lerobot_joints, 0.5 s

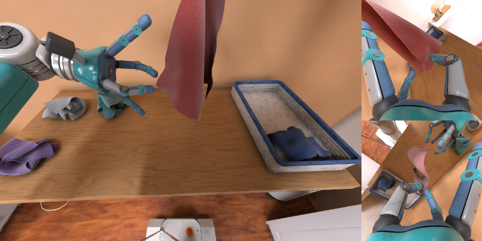R joints 109 45 -88 102 116 -70 75, 409 -49 387, 1 18 -98, 100 1 1, 0, tips 0 -3 121, 98 0 107, 0 7 122, -98 0 107. L joints 13 13 -10 102 -94 79 -155, 393 63 211, 2 -97 -24, -100 -2 0, 42, tips 0 28 123, 98 0 107, 0 -28 123, -99 0 106. Torso joints 631. Base. Head 0 48. Camera 155 0 354, 67 0 -74, 0 -100 0
{"right_j1.pos": 109.4, "right_j2.pos": 44.8, "right_j3.pos": -87.5, "right_j4.pos": 102.4, "right_j5.pos": 115.5, "right_j6.pos": -70.4, "right_j7.pos": 75.1, "right_grip.pos": 0, "right_thumb_x.pos": 0.0, "right_thumb_y.pos": -3.3, "right_thumb_z.pos": 121.1, "right_index_x.pos": 98.2, "right_index_y.pos": 0.0, "right_index_z.pos": 106.6, "right_middle_x.pos": 0.0, "right_middle_y.pos": 7.1, "right_middle_z.pos": 121.5, "right_ring_x.pos": -98.1, "right_ring_y.pos": 0.0, "right_ring_z.pos": 106.5, "left_j1.pos": 12.6, "left_j2.pos": 13.3, "left_j3.pos": -10.3, "left_j4.pos": 101.8, "left_j5.pos": -93.6, "left_j6.pos": 78.6, "left_j7.pos": -155.0, "left_grip.pos": 34, "left_thumb_x.pos": 0.0, "left_thumb_y.pos": 28.0, "left_thumb_z.pos": 122.9, "left_index_x.pos": 98.3, "left_index_y.pos": 0.0, "left_index_z.pos": 106.6, "left_middle_x.pos": 0.0, "left_middle_y.pos": -27.8, "left_middle_z.pos": 123.1, "left_ring_x.pos": -98.9, "left_ring_y.pos": 0.0, "left_ring_z.pos": 105.9, "t1.pos": 631.2, "forward.pos": 0.0, "left.pos": 0.0, "turn_left.pos": 0.0, "pan.pos": 0.0, "tilt.pos": 48.0}

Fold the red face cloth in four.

{"right_j1.pos": 109.4, "right_j2.pos": 44.8, "right_j3.pos": -87.6, "right_j4.pos": 102.4, "right_j5.pos": 115.5, "right_j6.pos": -70.3, "right_j7.pos": 75.2, "right_grip.pos": 0, "right_thumb_x.pos": 0.0, "right_thumb_y.pos": 2.0, "right_thumb_z.pos": 117.9, "right_index_x.pos": 98.3, "right_index_y.pos": 0.0, "right_index_z.pos": 106.5, "right_middle_x.pos": 0.0, "right_middle_y.pos": -1.4, "right_middle_z.pos": 116.7, "right_ring_x.pos": -98.2, "right_ring_y.pos": 0.0, "right_ring_z.pos": 106.4, "left_j1.pos": 12.7, "left_j2.pos": 10.3, "left_j3.pos": -12.4, "left_j4.pos": 101.1, "left_j5.pos": -96.8, "left_j6.pos": 77.1, "left_j7.pos": -154.8, "left_grip.pos": 34, "left_thumb_x.pos": 0.0, "left_thumb_y.pos": 28.0, "left_thumb_z.pos": 122.9, "left_index_x.pos": 98.7, "left_index_y.pos": 0.0, "left_index_z.pos": 106.5, "left_middle_x.pos": 0.0, "left_middle_y.pos": -27.9, "left_middle_z.pos": 123.0, "left_ring_x.pos": -99.3, "left_ring_y.pos": 0.0, "left_ring_z.pos": 105.6, "t1.pos": 632.0, "forward.pos": -0.1, "left.pos": 0.0, "turn_left.pos": 0.0, "pan.pos": 0.1, "tilt.pos": 48.0}
